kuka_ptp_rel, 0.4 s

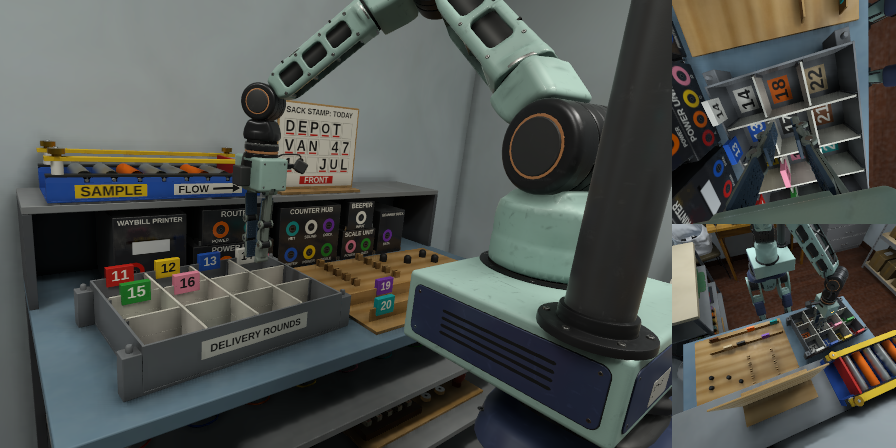R joints 14 44 38 99 -35 49 -53, 527 125 918, 0 1 -100, -100 -5 0, 27. Torso joints 391. Base. Camera -196 522 1171, 75 -62 -23, -62 -78 9

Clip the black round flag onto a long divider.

PTP_REL {A1 12.43, A2 -3.59, A3 0.22, A4 7.08, A5 0.45, A6 -3.89, A7 -8.55}
GRIP(30.0)
